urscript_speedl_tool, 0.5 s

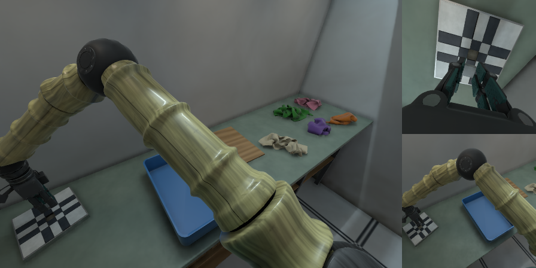R -590 605 373, 0 100 0, -74 0 68, 25. Base. Camera 706, 0 60 80, 100 0 0

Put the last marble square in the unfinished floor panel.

speedl(in_tool([0.039, 0.009, 0.092, 0.00, 0.00, -0.07]), a=5)
rq_move(210)
set_base([0.000, 0.000, 0.000])
